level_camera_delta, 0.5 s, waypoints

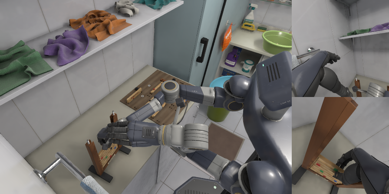R -206 894 540, 1 100 -1, -88 2 47, 10, tips 15 34 125, 24 59 125, 6 59 125, -11 43 56, -22 42 51. L -65 532 379, -55 71 44, 83 52 20, 96, tips 15 12 123, 21 -106 124, 4 -106 125, -13 -107 122, -28 -104 102. Base. Camera 1852, 0 70 71, 100 0 0

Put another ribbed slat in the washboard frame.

R506474497500500500514t500490500i500510500m500509500r500499502l501499501 L500500500 B500500500
